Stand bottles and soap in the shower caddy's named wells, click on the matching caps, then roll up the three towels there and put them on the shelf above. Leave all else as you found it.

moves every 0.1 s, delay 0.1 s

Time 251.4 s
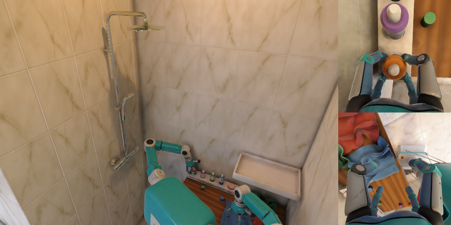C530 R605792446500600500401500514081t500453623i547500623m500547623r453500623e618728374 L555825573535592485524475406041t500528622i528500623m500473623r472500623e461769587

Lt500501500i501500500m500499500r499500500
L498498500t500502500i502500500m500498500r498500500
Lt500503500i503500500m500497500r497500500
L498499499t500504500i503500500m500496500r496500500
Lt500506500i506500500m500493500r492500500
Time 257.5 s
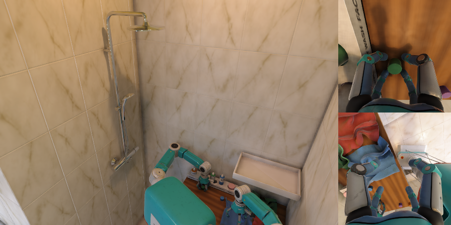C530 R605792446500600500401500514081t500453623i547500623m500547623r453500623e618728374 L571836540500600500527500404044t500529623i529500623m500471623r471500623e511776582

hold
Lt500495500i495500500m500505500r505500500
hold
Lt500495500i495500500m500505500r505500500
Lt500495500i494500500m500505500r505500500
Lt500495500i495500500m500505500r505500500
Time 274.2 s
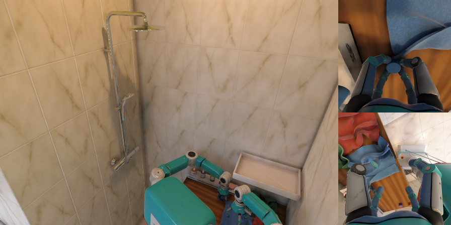C530 R605792446500600500401500513081t500453623i547500623m500547623r453500623e618728374 L603835514501600501527500404022t500516623i518500622m500480623r483500623e542775556

Li461500469
hold
Lm500539469
hold
hold
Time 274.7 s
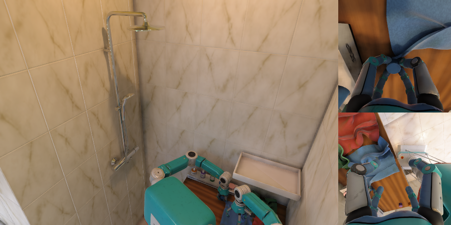C530 R605792446500600500401500513081t500453623i547500623m500547623r453500623e618728374 L603835514501600501527500404021t500515622i518500622m500480622r483500623e542775556

L496495501
L493488503
L490479504
L489472505
L491469506
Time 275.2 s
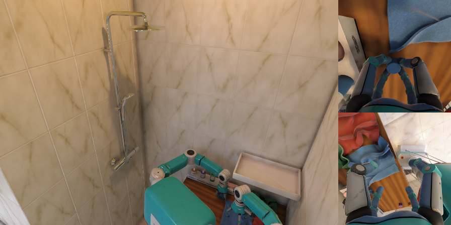C530 R605792446500600500401500513081t500453623i547500623m500547623r453500623e618728374 L600828516501600501527500404021t500515622i518500622m500480622r483500623e540771559

L492469506
L494469507
L496469508
L497469510
L498469510
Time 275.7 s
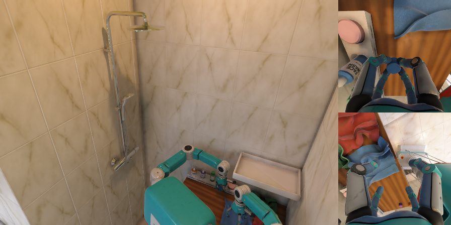C530 R605792446500600500401500514081t500453623i547500623m500547623r453500623e618728374 L598811520501600501527500404021t500515622i518500622m500480622r483500623e537762561

L498470511
L499470511
L502473515
L504477519
L507484524
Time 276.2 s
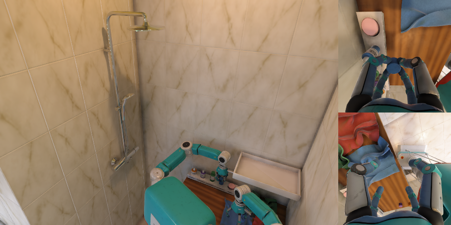C530 R605792446500600500401500514081t500453623i547500623m500547623r453500623e618728374 L599797528501600500527500404021t500515622i518500622m500480622r483500623e534755562

L509490526
L510495527
L510497527
L508499521500500500500
L504499514
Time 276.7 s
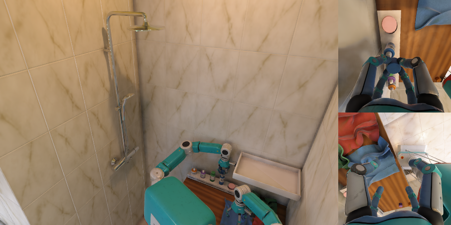C530 R605792446500600500401500514081t500453623i547500623m500547623r453500623e618728374 L606794542500600500527500404021t500515622i518500622m500480622r483500623e534755561

L501499506
hold
hold
hold
hold
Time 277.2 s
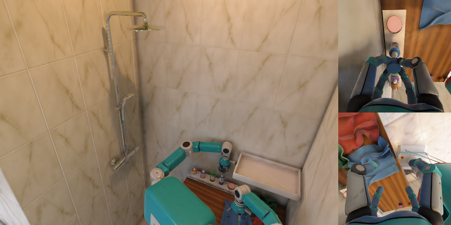C530 R605792446500600500401500513081t500453623i547500623m500547623r453500623e618728374 L607794544500600500527500404021t500515622i518500622m500480622r483500623e535755561

L497502499
L498504498
L498506498
L498508498
L497510499
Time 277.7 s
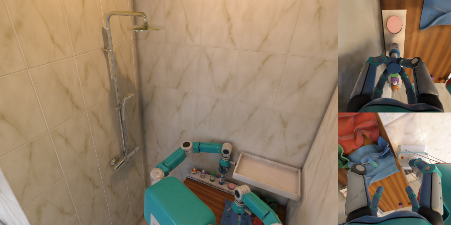C530 R605792446500600500401500514081t500453623i547500623m500547623r453500623e618728374 L607797544500600500527500404021t500515622i518500622m500480622r483500623e535756561

L497510499
L497510498
L498509498
L498509499
L498509499
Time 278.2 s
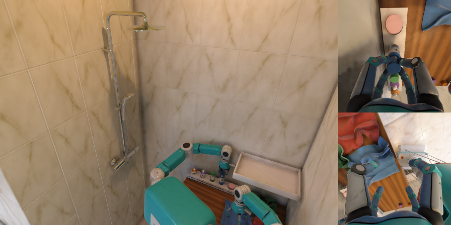C530 R605792446500600500401500514081t500453623i547500623m500547623r453500623e618728374 L607802544500600500527500404021t500515622i518500622m500480622r483500623e535759562

L497510499
L497509499
L498507499
L498504499
hold
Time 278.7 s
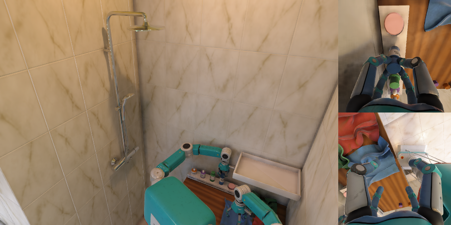C530 R605792446500600500401500514081t500453623i547500623m500547623r453500623e618728374 L607806544501600500527500404021t500515622i518500622m500480622r483500623e535761563

L498502499
hold
hold
L497504499
L497507499
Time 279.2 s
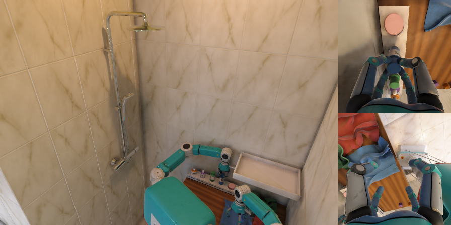C530 R605792446500600500401500514081t500453623i547500623m500547623r453500623e618728374 L607806544501600501527500404021t500515622i518500622m500480622r483500622e535761563

L498509499
L498510499
L498510499
hold
hold
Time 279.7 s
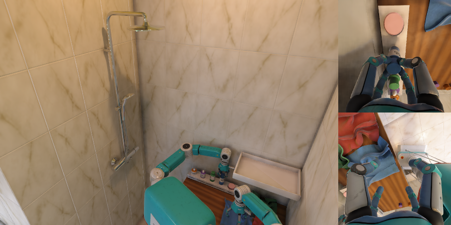C530 R605792446500600500401500513081t500453623i547500623m500547623r453500623e618728374 L607807544501600501527500404021t500515622i518500622m500481622r483500622e535761563

L498509499
L498507499
L498505500
L498502499
L498499499
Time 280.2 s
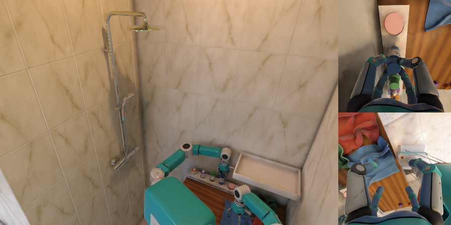C530 R605792446500600500401500513081t500453623i547500623m500547623r453500623e618728374 L607806544501600501527500404021t500515622i518500622m500481622r483500622e535761563

L498497499
L498495499
hold
L497496498
hold
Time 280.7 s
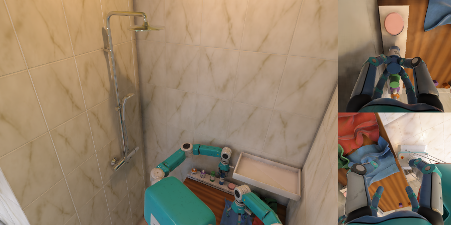C530 R605792446500600500401500514081t500453623i547500623m500547623r453500623e618728374 L607805544500600500527500404021t500515622i518500622m500481622r483500622e535761563

L498498499
hold
hold
L498502499
L498505499
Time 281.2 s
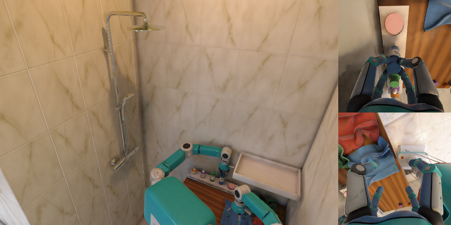C530 R605792446500600500401500514081t500453623i547500623m500547623r453500623e618728374 L607805544500600500527500404021t500515622i518500622m500481622r483500622e535761563

hold
hold
Lt500479486i469500479m500531479r531500478
Lt500492496i488500495m500512495r512500495
Lt500501500i501500500m500499500r499500500
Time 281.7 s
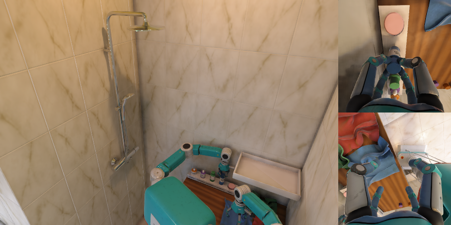C530 R605792446500600500401500514081t500453623i547500623m500547623r453500623e618728374 L607806544500600501527500404022t500516622i519500622m500480622r483500623e535761563

Lt500502500i502500500m500498500r498500500
Lt500503500i502500500m500498500r498500500
L497501499t500503500i503500500m500497500r497500500
Lt500509500i508500500m500492500r491500500
Li507500500
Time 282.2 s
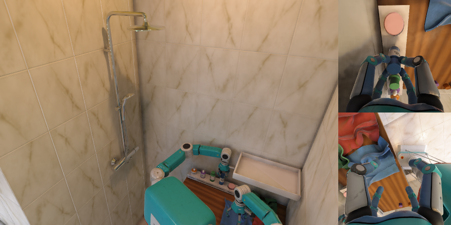C530 R605792446500600500401500514081t500453623i547500623m500547623r453500623e618728374 L607807544500600500527500404033t500522623i523500623m500475623r478500623e535761563

Lm500496500
hold
Lt500501500r499500500
hold
hold
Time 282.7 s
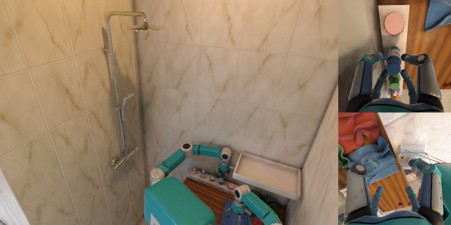C530 R605792446500600500401500513081t500453623i547500623m500547623r453500623e618728374 L607807544500600500527500404043t500528622i528500623m500471623r471500623e535761563

L498495499
L497489498
L496483496
L494480495
L490484490
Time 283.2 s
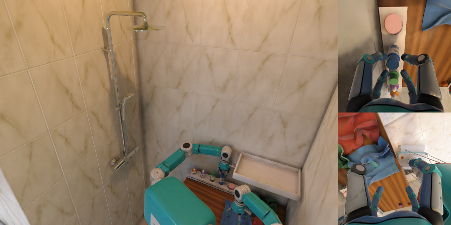C530 R605792446500600500401500514081t500453623i547500623m500547623r453500623e618728374 L606800543501600500527500404043t500528622i528500623m500471623r471500623e534758563

L485492485
L482496482
L482498481
L482499481
L483499482
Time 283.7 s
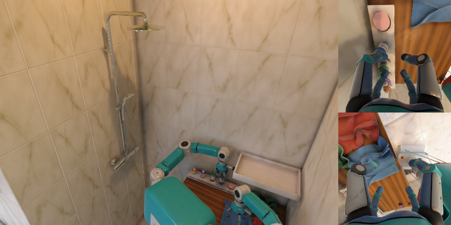C530 R605792446500600500401500513081t500453623i547500623m500547623r453500623e618728374 L597798533501600501527500404043t500528622i528500623m500471623r471500623e531757565

L486499485
L490499489
L494499494
hold
hold
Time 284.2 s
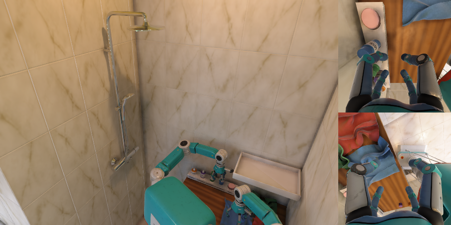C530 R605792446500600500401500514081t500453623i547500623m500547623r453500623e618728374 L594798530501600501527500404043t500528622i528500623m500471623r471500623e531756566

hold
L493503496500502500500
L488508491500504500500
L481514485500507500500
L476518481500510500500
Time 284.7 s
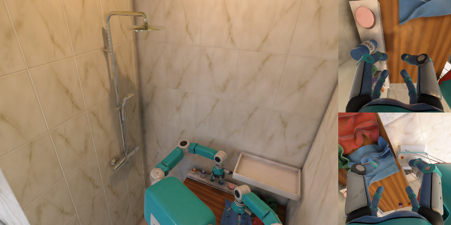C530 R605792446500600500401500513081t500453623i547500623m500547623r453500623e618728374 L589803526500600501519501402043t500528622i528500623m500471623r471500623e530758567

L473520479500511500500e499514505
L473520479500511500500e499512504
L473520478499511500500
L473520478499511500500
L473519479500511500500
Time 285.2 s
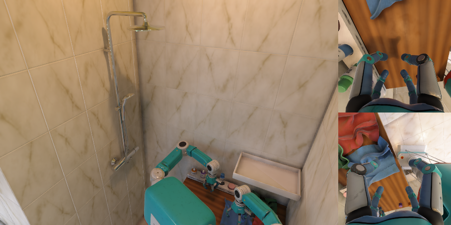C530 R605792446500600500401500513081t500453623i547500623m500547623r453500623e618728374 L576813516501600500500500400043t500528622i528500623m500471623r471500623e528763570

L474519480500511500500
L479515483500509501500
L485510488500506501500
L492504493500503500500
hold
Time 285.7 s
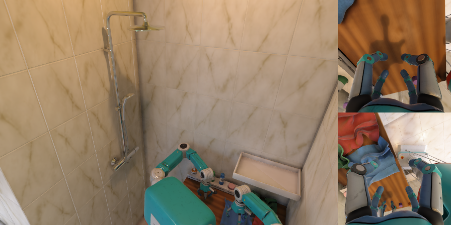C530 R605792446500600500401500514081t500453623i547500623m500547623r453500623e618728374 L567820509500600501486501401043t500528622i528500623m500471623r471500623e529766569

hold
hold
B500500504
B498500514
B495500531
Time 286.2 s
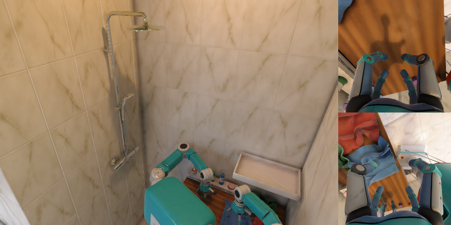C530 R605792447500600500401500512081t500453623i547500623m500547623r453500623e619728375 L566820509500600501488501401043t500528622i528500623m500471623r471500623e527766569

R498498501 L498499500 B493501545
B492502555
B491502568
L502501504 B490500572
R497497495 B490503569
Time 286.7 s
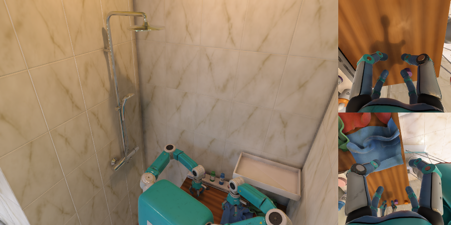C530 R600792463499600499400499492081t500453623i547500623m500547623r453500623e630728398 L550821516500600500509500400043t500528622i528500623m500471623r471500623e499768567

B490506566
B491507565
B493507558
B494510540
B496511521
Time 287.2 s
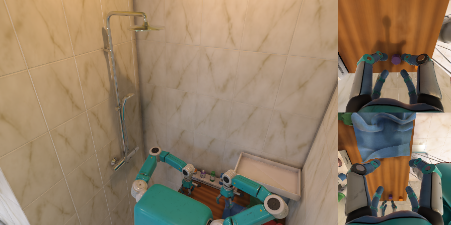C530 R594792476500600500403500474081t500453623i547500623m500547623r453500623e635728417 L535820518500600501526500403043t500528622i528500623m500471623r471500623e477768560

R500499499
R500499497 L501499498
R500498497
hold
hold
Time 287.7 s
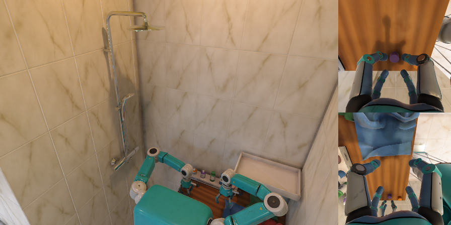C530 R594792476500600500404500472081t500453623i547500623m500547623r453500623e635728419 L534821518500600501528501404043t500528622i528500623m500471623r471500623e475768559

hold
hold
B500500500
hold
hold
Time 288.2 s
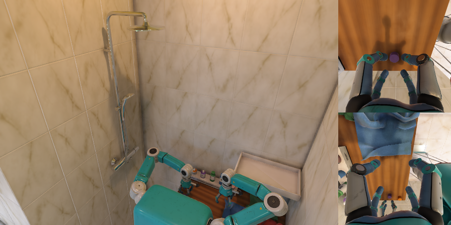C530 R594792477500600500404500472081t500453623i547500623m500547623r453500623e635728419 L534821518500600501528500404043t500528622i528500623m500471623r471500623e475768559

hold
hold
L499501500
L498505501
L497509501
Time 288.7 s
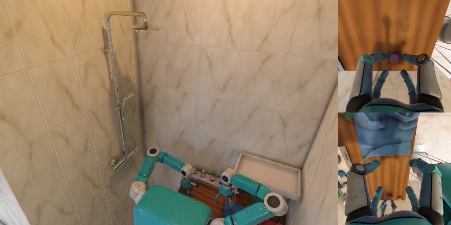C530 R594792477500600500404500472081t500453623i547500623m500547623r453500623e635728419 L534822518500600500528500404043t500528622i528500623m500471623r471500623e474769559

L496511502
L496512502
L496512502499501500500
L497513501
L498513500500500500500
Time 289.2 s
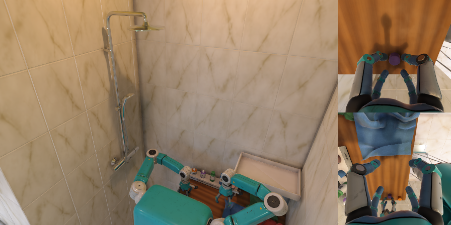C530 R594792477500600500404500472081t500453623i547500623m500547623r453500623e635728419 L532829520500600500527500404043t500528622i528500623m500471623r471500623e472773560

L499513500
L500513499
L500510499
L500506499
L500502500
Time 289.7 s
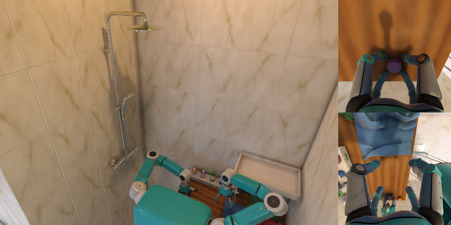C530 R594792477500600500404500472081t500453623i547500623m500547623r453500623e635728419 L532836520500600500527500404043t500528622i528500623m500471623r471500623e472777560

hold
hold
hold
L499499499
Lt500497500i496500500m500504500r505500500
hold
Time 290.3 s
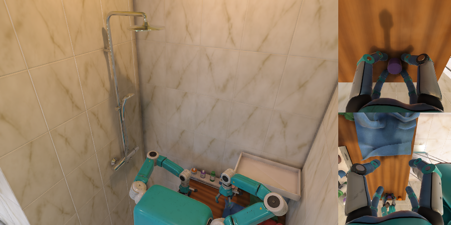C530 R594792477500600500404500472081t500453623i547500623m500547623r453500623e635728419 L532836520500600500527500404040t500526622i527500623m500473623r473500623e472777560

Lt500497500i496500500m500504500
Lt500497500i496500500m500504500r505500500
Lt500497500i496500500m500504500r505500500
Lt500497500i496500500m500504500
Lt500497501i496500500m500504500r505500500
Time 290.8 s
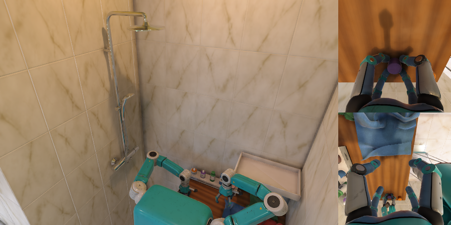C530 R594792477500600500404500472081t500453623i547500623m500547623r453500623e635728419 L532836520500600500527500404031t500522622i522500623m500478623r479500623e472777560

Lt500497501i496500500m500504500r505500500
Lt500496500i496500500m500504500r505500500
Lt500495500i501500500m500502500r500500499
Lt500497500i501500500m500499500r499500499
Lt500489495i482500492m500517492r518500491
